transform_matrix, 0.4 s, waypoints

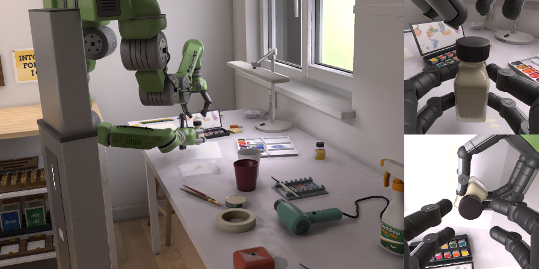R 468 211 158, 0 0 -100, -95 30 0, 41, tips 18 -28 146, 18 29 146, -18 29 146, -18 -28 146. L 458 203 75, 81 56 -17, 57 -82 0, 26, tips 19 21 146, 18 -21 145, -18 -22 145, -18 23 146. Base. Camera -527 -1574 649, 48 84 -27, 86 -51 -5
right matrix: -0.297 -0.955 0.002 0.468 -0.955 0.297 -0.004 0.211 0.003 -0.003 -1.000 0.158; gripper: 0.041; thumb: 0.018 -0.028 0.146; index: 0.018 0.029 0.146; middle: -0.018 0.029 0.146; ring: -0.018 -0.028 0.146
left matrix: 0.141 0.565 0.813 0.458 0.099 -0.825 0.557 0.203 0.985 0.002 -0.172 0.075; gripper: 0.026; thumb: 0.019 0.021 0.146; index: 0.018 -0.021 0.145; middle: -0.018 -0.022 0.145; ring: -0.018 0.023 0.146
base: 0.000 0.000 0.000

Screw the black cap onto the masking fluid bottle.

right matrix: -0.305 -0.952 0.036 0.473 -0.952 0.306 0.013 0.210 -0.023 -0.031 -0.999 0.166; gripper: 0.064; thumb: 0.018 -0.043 0.146; index: 0.018 0.043 0.146; middle: -0.018 0.043 0.146; ring: -0.018 -0.043 0.146
left matrix: 0.141 0.565 0.813 0.459 0.098 -0.825 0.557 0.203 0.985 0.002 -0.172 0.075; gripper: 0.012; thumb: 0.018 -0.011 0.129; index: 0.019 0.023 0.118; middle: -0.017 0.024 0.115; ring: -0.017 -0.024 0.119
